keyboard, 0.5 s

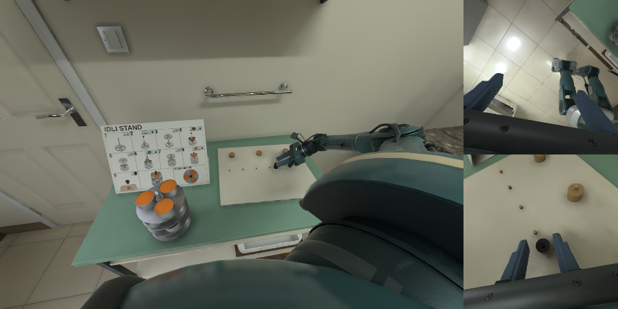R 239 542 563, -69 70 17, 23 0 97, 37. L -471 94 -106, 0 100 0, 83 0 56, 110. Base. Head -34 41. Camera 596, 0 66 75, 100 0 0

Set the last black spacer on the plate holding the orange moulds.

R> a1 f13 w1
